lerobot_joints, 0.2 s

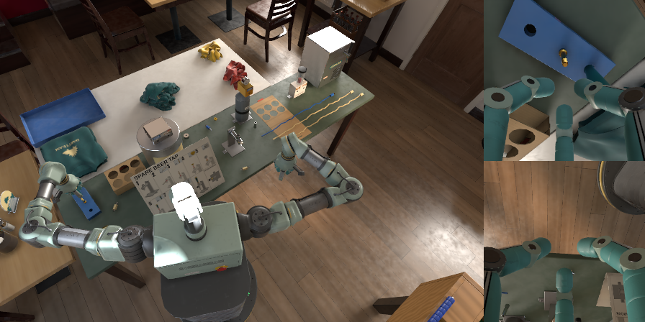R joints 96 85 -83 129 -125 124 91, 317 -408 266, 0 0 -100, 0 100 0, 31, tips 0 -24 147, 20 12 147, -20 12 146. L joints 68 75 -73 78 111 -95 -50, 457 591 134, 8 5 -100, -14 99 4, 24, tips 0 20 146, 18 -10 147, -17 -10 146. Torso joints 397. Base. Camera -272 -66 1385, 52 -12 -85, -19 -98 3
{"right_j1.pos": 95.9, "right_j2.pos": 85.4, "right_j3.pos": -82.7, "right_j4.pos": 129.0, "right_j5.pos": -124.6, "right_j6.pos": 124.3, "right_j7.pos": 91.2, "right_grip.pos": 22, "right_thumb_x.pos": 0.0, "right_thumb_y.pos": -23.7, "right_thumb_z.pos": 146.7, "right_index_x.pos": 20.1, "right_index_y.pos": 11.6, "right_index_z.pos": 146.6, "right_middle_x.pos": -20.0, "right_middle_y.pos": 11.7, "right_middle_z.pos": 146.4, "left_j1.pos": 67.6, "left_j2.pos": 75.0, "left_j3.pos": -73.3, "left_j4.pos": 78.4, "left_j5.pos": 110.8, "left_j6.pos": -94.8, "left_j7.pos": -50.3, "left_grip.pos": 17, "left_thumb_x.pos": 0.0, "left_thumb_y.pos": 19.7, "left_thumb_z.pos": 146.4, "left_index_x.pos": 17.6, "left_index_y.pos": -9.7, "left_index_z.pos": 146.6, "left_middle_x.pos": -17.2, "left_middle_y.pos": -10.0, "left_middle_z.pos": 146.4, "t1.pos": 397.0, "forward.pos": 0.0, "left.pos": 0.0, "turn_left.pos": 0.0}

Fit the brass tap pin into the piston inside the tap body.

{"right_j1.pos": 95.9, "right_j2.pos": 85.5, "right_j3.pos": -82.7, "right_j4.pos": 129.1, "right_j5.pos": -124.6, "right_j6.pos": 124.3, "right_j7.pos": 91.2, "right_grip.pos": 22, "right_thumb_x.pos": 0.0, "right_thumb_y.pos": -23.0, "right_thumb_z.pos": 146.4, "right_index_x.pos": 20.6, "right_index_y.pos": 11.3, "right_index_z.pos": 146.4, "right_middle_x.pos": -20.6, "right_middle_y.pos": 12.2, "right_middle_z.pos": 146.5, "left_j1.pos": 66.7, "left_j2.pos": 71.5, "left_j3.pos": -74.2, "left_j4.pos": 69.2, "left_j5.pos": 115.1, "left_j6.pos": -97.1, "left_j7.pos": -46.6, "left_grip.pos": 17, "left_thumb_x.pos": 0.0, "left_thumb_y.pos": 20.2, "left_thumb_z.pos": 146.0, "left_index_x.pos": 17.5, "left_index_y.pos": -9.6, "left_index_z.pos": 146.6, "left_middle_x.pos": -17.8, "left_middle_y.pos": -9.6, "left_middle_z.pos": 146.1, "t1.pos": 397.0, "forward.pos": 0.1, "left.pos": 0.0, "turn_left.pos": 0.0}
